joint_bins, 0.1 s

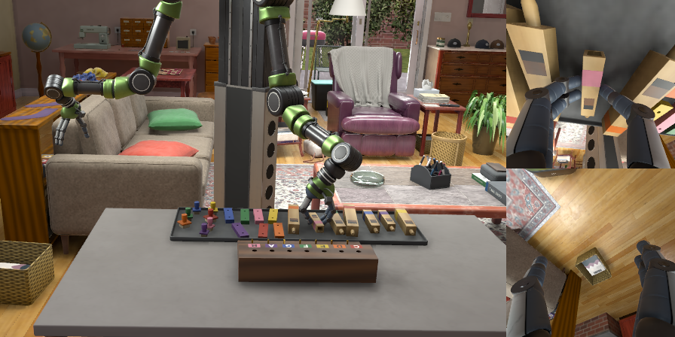R joints 55 13 78 -35 -112 -62, 275 -598 115, 0 0 -100, 100 0 0, 126, tips 0 -75 146, 12 74 147, -12 74 147. L joints 65 9 68 33 -102 68, 275 523 29, -13 -11 -99, 64 -77 0, 24, tips 0 21 146, 12 -20 147, -12 -20 147. Torso joints 786. Base. Camera 1790 1198 722, -81 -49 -31, -53 85 3

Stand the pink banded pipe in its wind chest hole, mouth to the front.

128 128 128 128 128 128 255 128 128 128 128 128 128 128 128 128 128 128 128 128 128 128 29 128 122 126 128 131 127 128 131 127 128 128 128 128
